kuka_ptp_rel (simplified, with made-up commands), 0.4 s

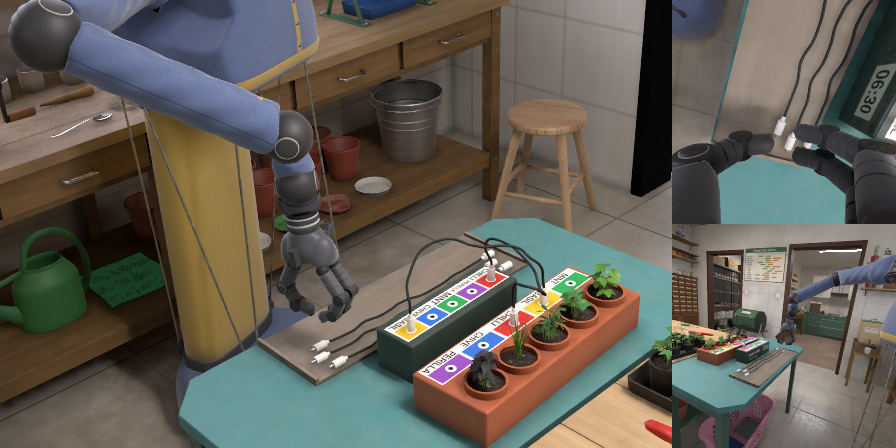R joints 107 74 -134 110 -57 -11 123, 612 -586 860, 12 -4 -99, 99 -2 12, 21, tips 0 -23 158, 15 21 160, -15 21 160. Torso joints 791. Base. Camera 1500 -1843 1878, -49 73 -47, 85 52 -7

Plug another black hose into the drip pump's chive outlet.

PTP_REL {A1 -0.45, A2 0.01, A3 0.15, A4 -0.16, A5 0.31, A6 -0.12, A7 -0.18}
GRIP(21.3)
